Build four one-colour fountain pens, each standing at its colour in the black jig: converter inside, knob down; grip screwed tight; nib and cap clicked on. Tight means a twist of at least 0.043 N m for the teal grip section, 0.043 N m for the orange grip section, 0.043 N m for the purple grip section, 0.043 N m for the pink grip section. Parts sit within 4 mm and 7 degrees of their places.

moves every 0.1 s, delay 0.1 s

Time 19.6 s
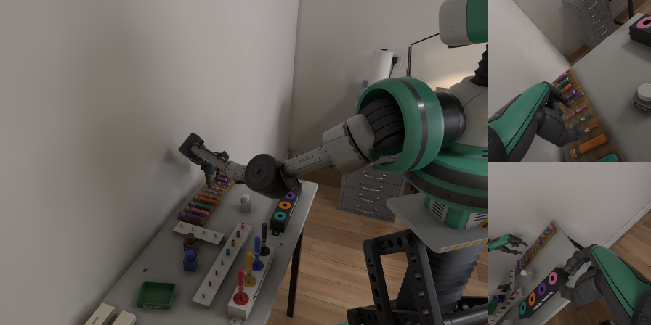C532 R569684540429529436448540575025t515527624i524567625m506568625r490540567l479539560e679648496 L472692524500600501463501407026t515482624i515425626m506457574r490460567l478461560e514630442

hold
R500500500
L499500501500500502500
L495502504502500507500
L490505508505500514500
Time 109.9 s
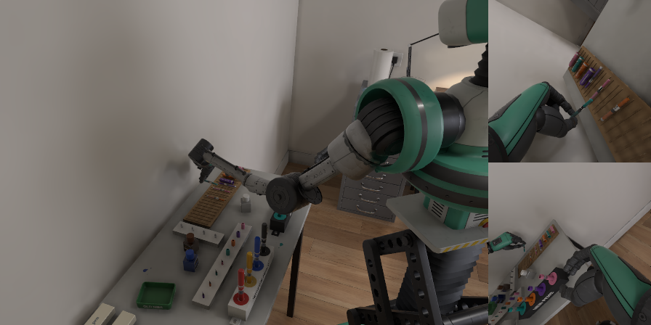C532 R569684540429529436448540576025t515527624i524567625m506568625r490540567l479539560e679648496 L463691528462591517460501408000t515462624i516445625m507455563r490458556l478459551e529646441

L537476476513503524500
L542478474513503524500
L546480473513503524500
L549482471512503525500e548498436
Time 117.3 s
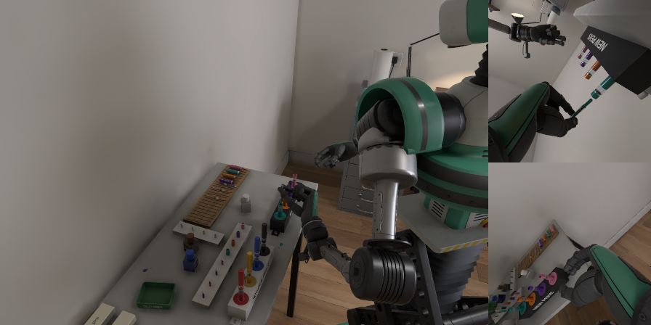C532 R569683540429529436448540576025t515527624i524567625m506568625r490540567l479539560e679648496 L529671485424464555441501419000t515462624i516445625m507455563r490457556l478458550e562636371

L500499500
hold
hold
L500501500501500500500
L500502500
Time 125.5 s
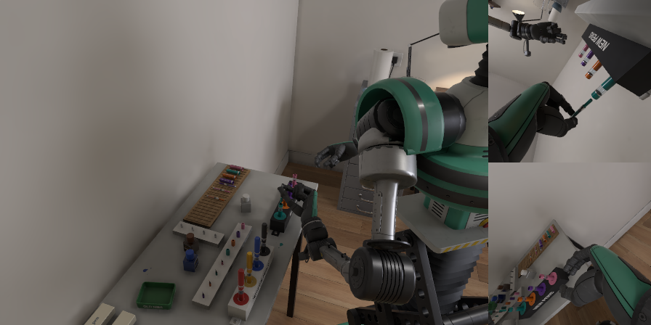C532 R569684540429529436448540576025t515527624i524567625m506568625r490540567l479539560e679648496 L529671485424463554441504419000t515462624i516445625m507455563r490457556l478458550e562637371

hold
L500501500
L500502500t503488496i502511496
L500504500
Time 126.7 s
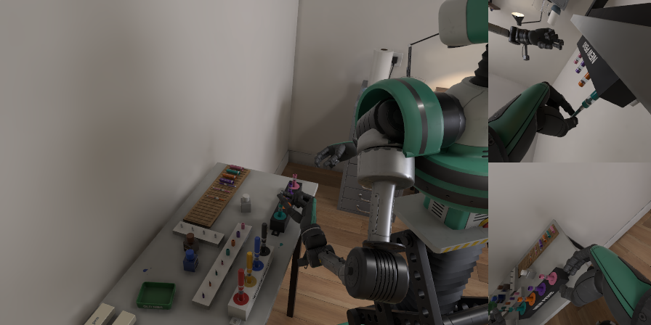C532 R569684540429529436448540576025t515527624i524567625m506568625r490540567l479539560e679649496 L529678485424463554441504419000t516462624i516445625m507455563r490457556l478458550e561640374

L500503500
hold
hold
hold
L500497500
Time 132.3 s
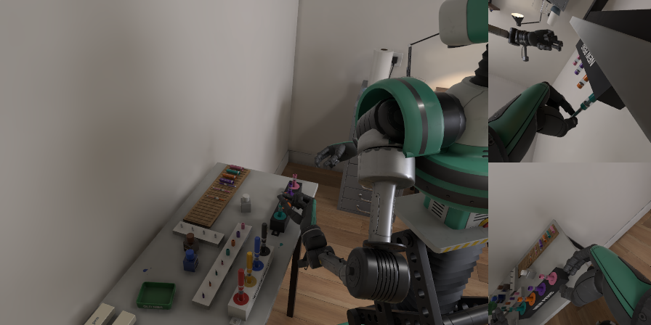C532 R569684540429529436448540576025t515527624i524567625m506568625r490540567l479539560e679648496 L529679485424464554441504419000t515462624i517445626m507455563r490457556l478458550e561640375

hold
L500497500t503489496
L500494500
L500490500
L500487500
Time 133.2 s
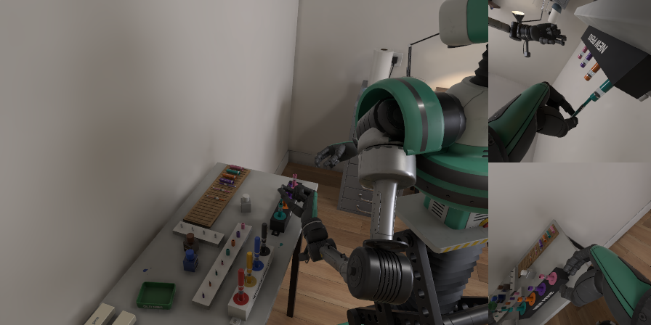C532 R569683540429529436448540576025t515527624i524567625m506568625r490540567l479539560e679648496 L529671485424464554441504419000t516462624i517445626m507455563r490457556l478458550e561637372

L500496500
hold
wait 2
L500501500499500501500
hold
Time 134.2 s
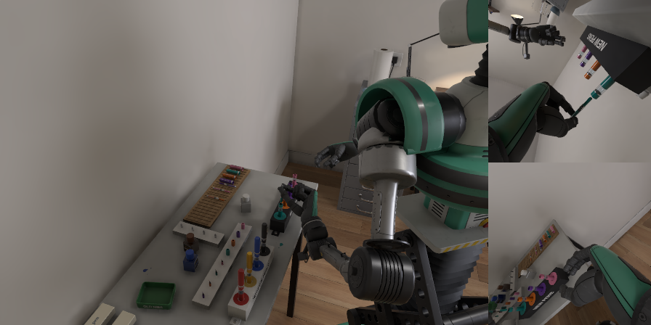C532 R569684540429529436448540576025t515527624i524567625m506568625r490540567l479539560e679648496 L529671485425463555441500419000t516462624i517445626m507455563r490457556l478458550e561636371

L500512500499500500500
L500512499
L500510500
L500509500
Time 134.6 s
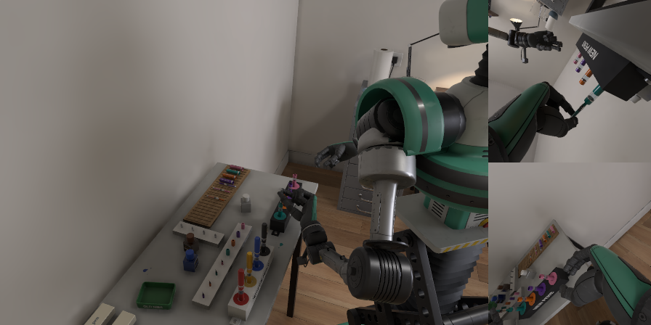C532 R569684540429529436448540576025t515527624i524567625m506568625r490540567l479539560e679648496 L529676485425464555441498419000t516462624i517445626m507455563r490457556l478458550e561638372

L500506500
L500504500
hold
hold
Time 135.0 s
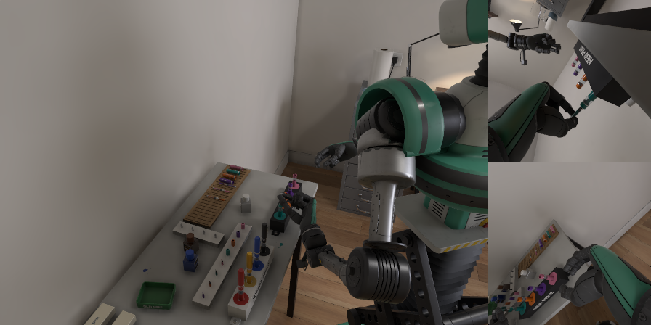C532 R569684540429529436448540576025t515527624i524567625m506568625r490540567l479539560e679648496 L529679485425464555441498419000t516462624i517445626m507455563r490457556l478458550e561639374

hold
L500497500t501489497i502513495
L500494500
L500490500
L500486500
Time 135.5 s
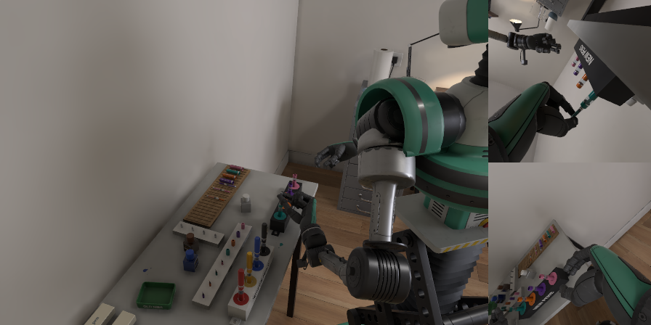C532 R569684540429529436448540576025t515527624i524567625m506568625r490540567l479539560e679648496 L529678485425464555441498419000t516462624i517445626m507455563r490457556l478458550e561639373

L500484500
L500485500
L500489500
L500492500
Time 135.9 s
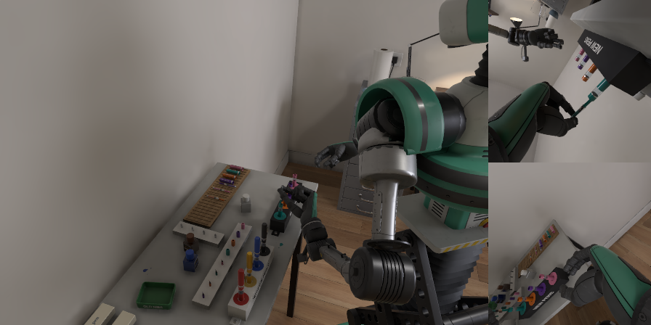C532 R569684540429529436448540576025t515527624i524567625m506568625r490540567l479539560e679648496 L529672485425464555441498419000t516462625i517445626m507455563r490457556l478458550e562636371

Le496498499
hold
hold
hold
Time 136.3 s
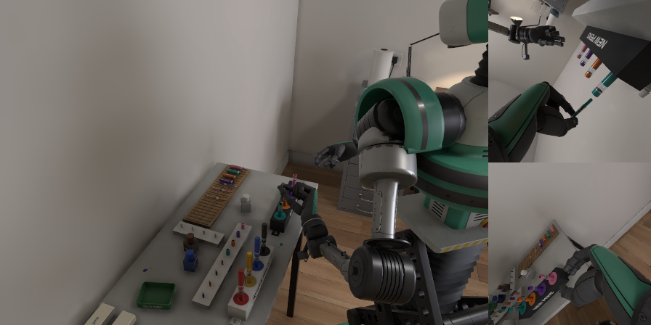C532 R569684540429529436448540576025t515527624i524567625m506568625r490540567l479539560e679648496 L529670485425464555441498419000t516462625i517445626m507455563r490457556l478458550e561635370

L501501500501500500500
L501502500502500499500
L500503500503500499500
L500505500503500499500
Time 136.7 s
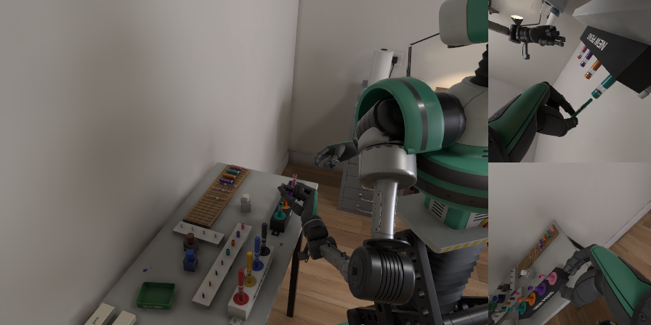C532 R569684540429529436448540576025t515527624i524567625m506568625r490540567l479539560e679648496 L529671485425463555441500419000t516462625i517445626m507455563r490457556l478458550e561636370

L500508499
L500510499501500500500
L500512500
L500512501
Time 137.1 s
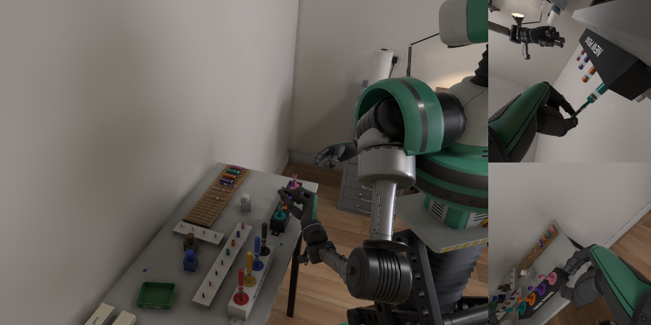C532 R569684540429529436448540576025t515527624i524567625m506568625r490540567l479539560e679648496 L529674485425462554441503419000t516462625i517445626m507455563r490457556l478458550e561638372

L500510500
L500508500
L500506500
hold
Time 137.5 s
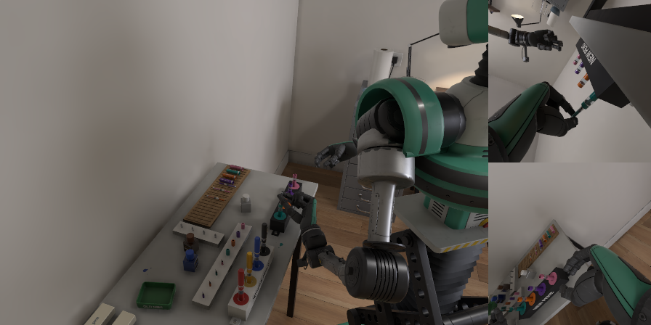C532 R569684540429529436448540576025t515527624i524567625m506568625r490540567l479539560e679648496 L529678485425462554441503419000t516462625i517445626m507455563r490457556l478458550e561640374

L500501500
hold
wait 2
L500497500
L500494500
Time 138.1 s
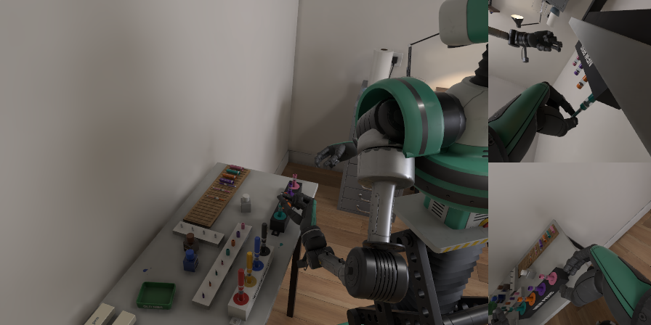C532 R569684540429529436448540576025t515527624i524567625m506568625r490540567l479539560e679648496 L529679485425462554441503419000t516462625i517445626m507455563r490457556l478458550e561640375

L500490500
L500486500
L500484500
L500485500
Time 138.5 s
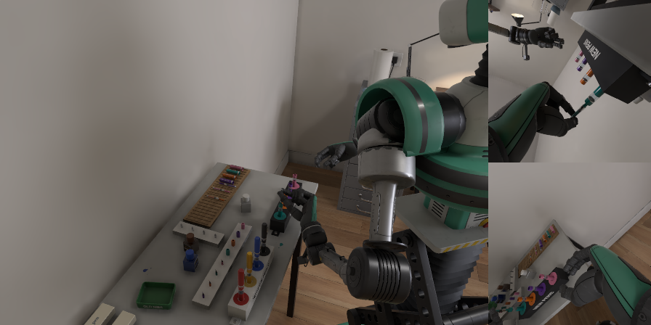C532 R569684540429529436448540576025t515527624i524567625m506568625r490540567l479539560e679648496 L529674485424463554441503419000t516462625i517445626m507455563r490457556l478458550e561639373

L500489500
L500493500
L500496500
hold
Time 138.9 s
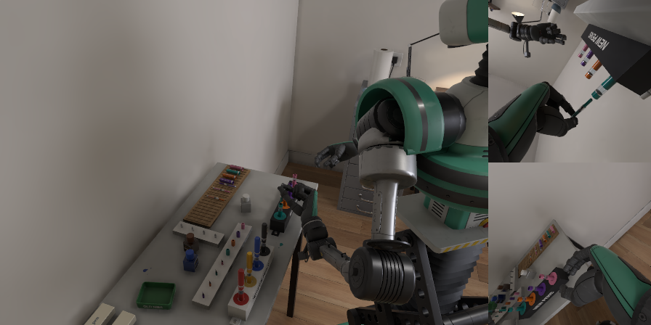C532 R569684540429529436448540576025t515527624i524567625m506568625r490540567l479539560e679648496 L529670485425463554441503419000t516462625i517445626m507455563r490457556l478458550e562637371

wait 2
L500501499
L500502499
L500505500
L500507501500500499500
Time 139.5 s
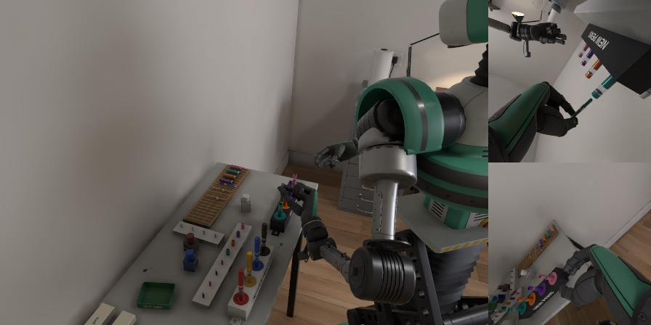C532 R569684540429529436448540576025t515527624i524567625m506568625r490540567l479539560e679648496 L529671485424462554441503419000t516462625i517445626m507455563r490457556l478458550e562637371

L500509500
L500510500
L500510500e496505505
L500510500
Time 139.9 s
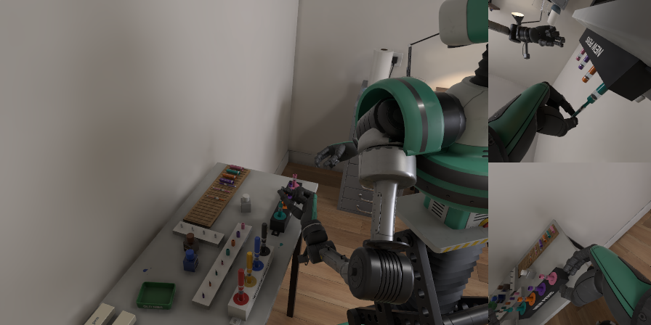C532 R569684540429529436448540576025t515527624i524567625m506568625r490540567l479539560e679648496 L529674485424463554441503419000t516462625i517445626m507455563r490457556l478458550e562638373

L500509500
L500507500
L500505500
hold
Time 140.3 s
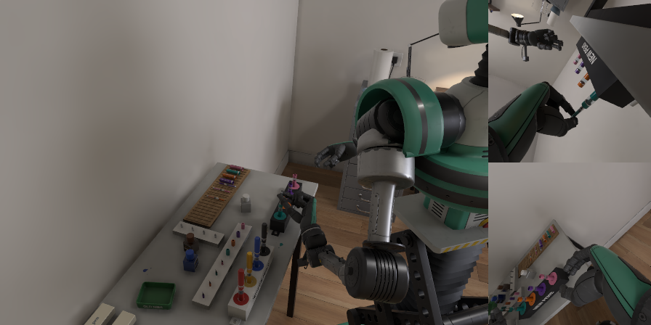C532 R569683540429529436448540576025t515527624i524567625m506568625r490540567l479539560e679649497 L529678485424463554441503419000t516462625i517445626m507455563r490457556l478458550e561640374

L500501500
Lt503488496
hold
hold
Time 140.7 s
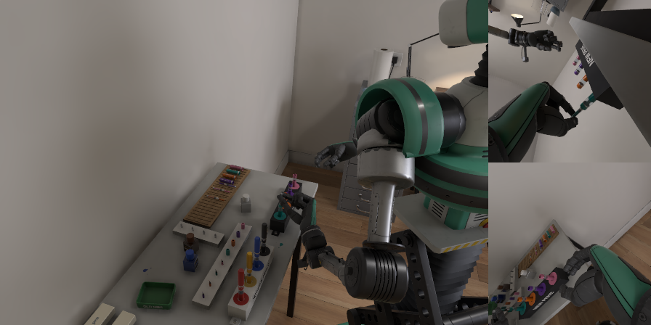C532 R569684540429529436448540576025t515527624i524567625m506568625r490540567l479539560e679648497 L529679485424463554441503419000t516462625i517445626m507455563r490457556l478458550e561640375

L500497500
L500494500
L500490499
L500487499
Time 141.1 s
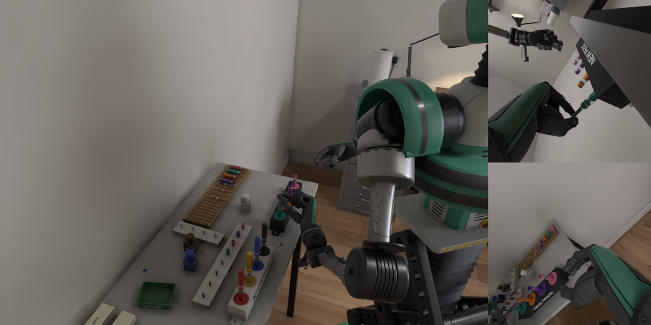C532 R569684540429529436448540576025t515527624i524567625m506568625r490540567l479539560e679649496 L529678485424463554441503419000t516462625i517445626m507455563r490457556l478458550e561640374

L501484500
L501485500
L500488500
L500493500
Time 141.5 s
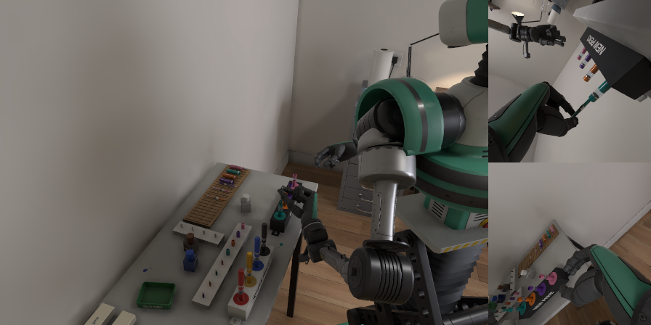C532 R569684540429529436448540576025t515527624i524567625m506568625r490540567l479539560e679648496 L529672485424463554441503419000t516462625i517445626m507455563r490457556l478458550e562637371

L500496500
hold
hold
hold
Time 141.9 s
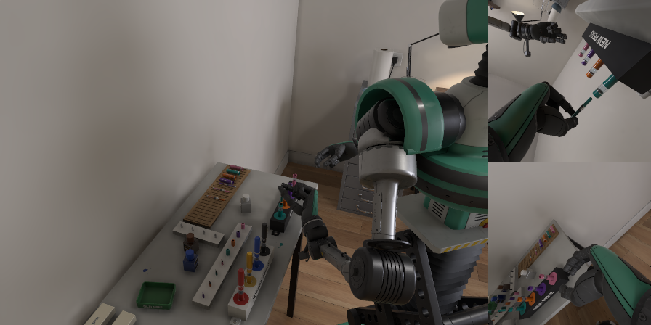C532 R569684540429529436448540576025t515527624i524567625m506568625r490540567l479539560e679649496 L529670485424463554441503419000t516462625i517445626m507455563r490457556l478458550e562636371

L500501501500500501500
L500502501499500501500
L500504500498500501500t501489496
L500506500498500501500
L500509500
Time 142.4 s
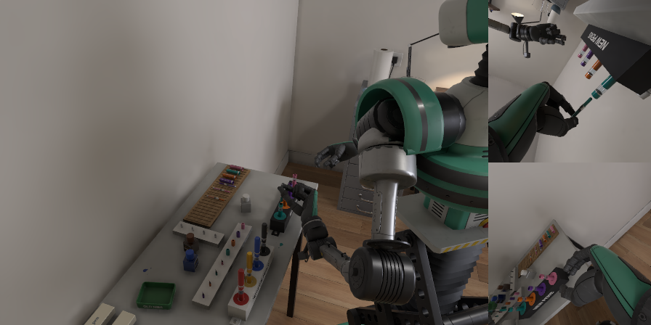C532 R569684540429529436448540576025t515527624i524567625m506568625r490540567l479539560e679649496 L529671485425463554441501419000t516462624i517445626m507455563r490457556l478458550e562637371

L500510500
L500511500
L500511500
L500510500
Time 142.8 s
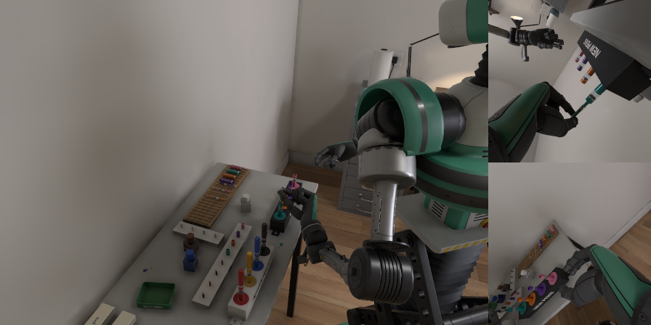C532 R569684540429529436448540576025t515527624i524567625m506568625r490540567l479539560e679649496 L529675485425463555441500419000t516462624i517445626m507455563r490457556l478458550e562638372

L500508500e496502503
L500505500
L500503500
hold
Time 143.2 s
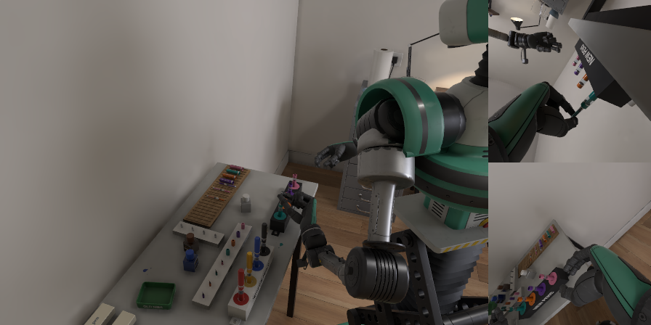C532 R569683540429529436448540576025t515527624i524567625m506568625r490540567l479539560e679648496 L529678485425463555441500419000t516462624i517445626m507455563r490457556l478458550e561640374

hold
hold
L500503500
L500507500
L500513500
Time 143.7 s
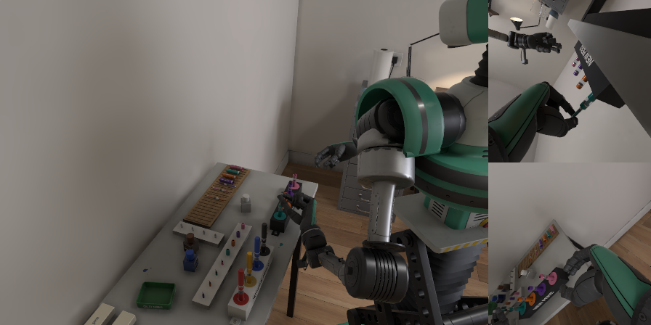C532 R569684540429529436448540576025t515527624i524567625m506568625r490540567l479539560e679648496 L529679485425463555441500419000t516462624i517445626m507455563r490457556l478458550e561640374

L500516500
L500514500
L500510500
hold
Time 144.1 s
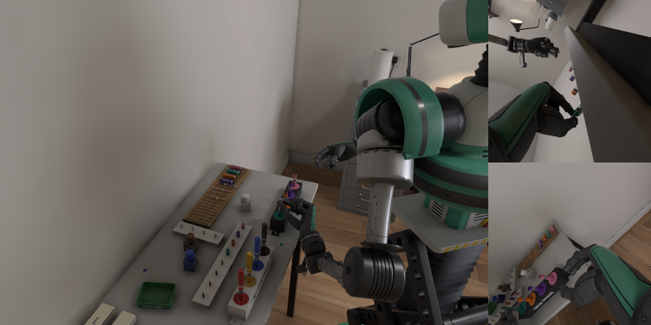C532 R569684540429529436448540576025t515527624i524567625m506568625r490540567l479539560e679648496 L529685485425463555441500419000t516462624i517445626m507455563r490457556l478458550e561643377

hold
hold
Lt502494499i501506498
Lt499500500i500501500
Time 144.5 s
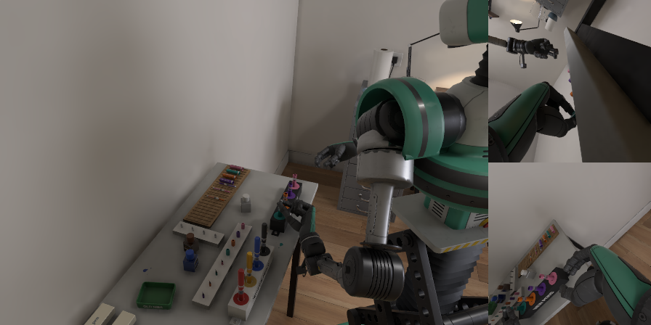C532 R569683540429529436448540576025t515527624i524567625m506568625r490540567l479539560e679648496 L529686485425463555441500419000t515462624i517445626m507455563r490457556l478458550e561643378

Lt500501500i500499500
Lt500501500i500499500
Lt501502500i500498500
Lt501503500i500498500
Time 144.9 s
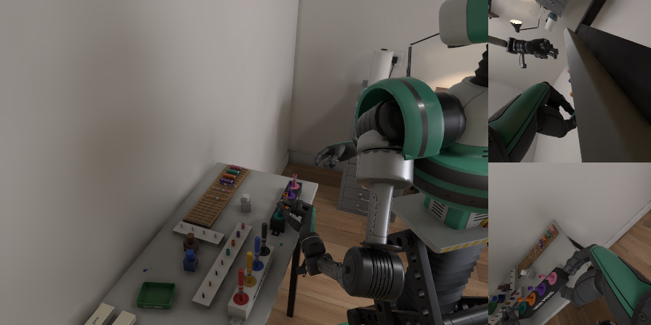C532 R569684540429529436448540576025t515527624i524567625m506568625r490540567l479539560e679648496 L529686485425463555441500419000t514464625i517443626m507455563r490457556l478458550e561643378

Lt501509499i499491499m500502503r500502504l501502502
Lt501514499i499486499m500501504l500502505
Li499486500m500501507r500502507l500501504
Lt500508500l500501506
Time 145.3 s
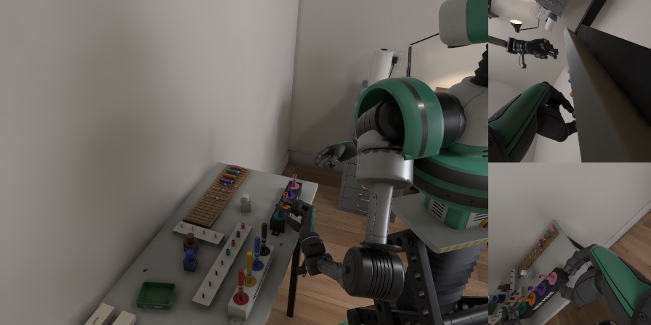C532 R569684540429529436448540576025t515527624i524567625m506568625r490540567l479539560e679648496 L529686485425463555441500419012t515472624i516435625m507456565r490459558l479460553e561643378

Lm499500506r500500502
Lm499500505r500500502l501500504
Lr500500502
Lm500500502
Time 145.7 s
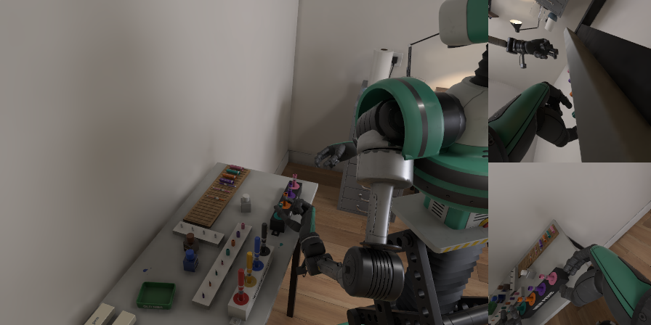C532 R569684540429529436448540576025t515527624i524567625m506568625r490540567l479539560e679648496 L529686485425463555441500419024t515480624i516426626m506456572r490459563l478461559e561643378

L500498500t500499500r500500502
L500496500
L499493501498500496500
L497490502495499491500
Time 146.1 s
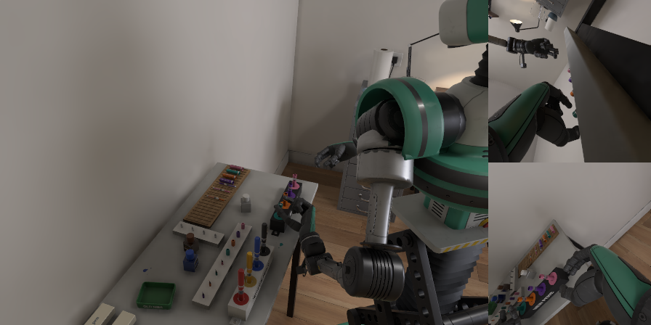C532 R569684540429529436448540576025t515527624i524567625m506568625r490540567l479539560e679648496 L529685485425463555441500419023t515480624i516426626m506456574r490459566l479461560e561643378

L494489503492499485500
L492491505490498479500
L489493507488498476500
L487494509487498475500
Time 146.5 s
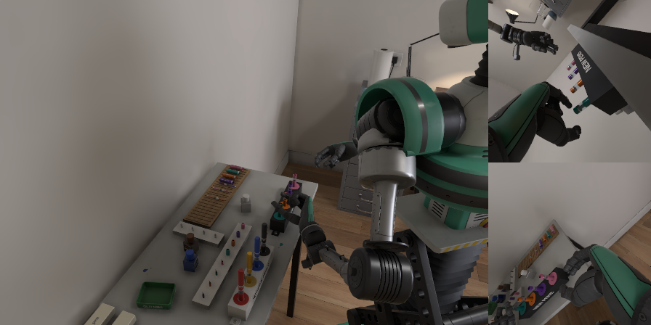C532 R569683540429529436448540576025t515527624i524567625m506568625r490540567l479539560e679648496 L527683487419485556443503418023t515479624i516426626m506456574r490459566l479461560e562638372

L485495510487498474500
L483496511487498474500
L480497513486499475500
L478497515486499475500
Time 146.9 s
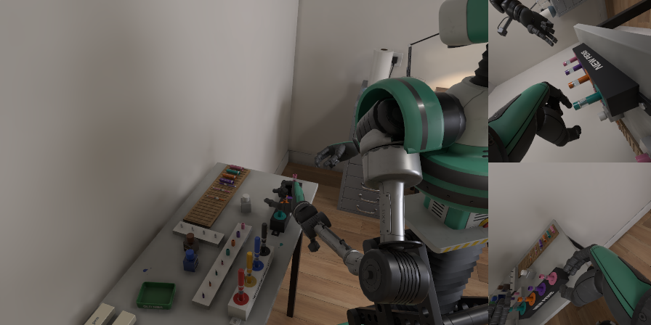C532 R569684540429529436448540576025t515527624i524567625m506568625r490540567l479539560e679648496 L520682491418525552447506415023t515479624i516426626m506456574r490459566l479461560e568637370

L476499516487499474500e506532537
L474501517486498474500e473527534
L469503518485498474500e449521534
L465504519486498474500
